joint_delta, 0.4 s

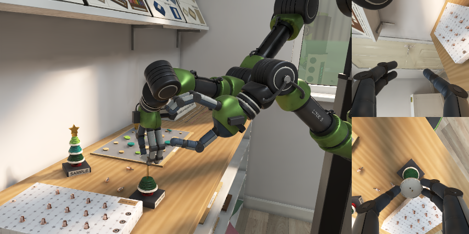R joints -42 42 60 -41 -106 -90, 579 137 939, 0 0 -100, -53 85 0, 40, tips 0 -28 145, 12 28 146, -12 29 147. L joints 15 -16 144 0 -85 0, 507 338 1092, 96 26 -13, -13 -3 -99, 53, tips 0 35 145, 12 -35 146, -12 -35 146. Torso joints 641. Base. Camera 512 907 1265, -1 -96 -26, -100 0 4

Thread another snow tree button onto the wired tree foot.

R501496477505520517485t500515496i500488497m500485496 L500500500500500500501t500500500i500500500m500500500 B500500500
